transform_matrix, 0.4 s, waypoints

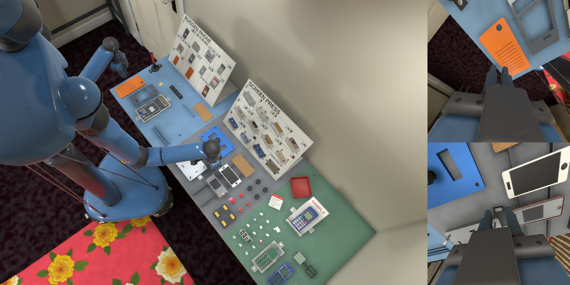R 432 -428 40, 0 0 -100, -14 -99 0, 32. L 366 274 91, 0 0 -100, -73 -69 0, 13. Base. Camera 147 -804 1407, 25 32 -92, 79 -61 0
right matrix: 0.990 -0.139 -0.002 0.432 -0.139 -0.990 -0.002 -0.428 -0.002 0.002 -1.000 0.040; gripper: 0.032
left matrix: 0.686 -0.728 0.000 0.366 -0.728 -0.686 0.004 0.274 -0.003 -0.002 -1.000 0.091; gripper: 0.013
base: 0.000 0.000 0.000

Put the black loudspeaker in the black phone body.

right matrix: 0.989 -0.147 -0.004 0.432 -0.147 -0.989 -0.003 -0.427 -0.003 0.003 -1.000 0.014
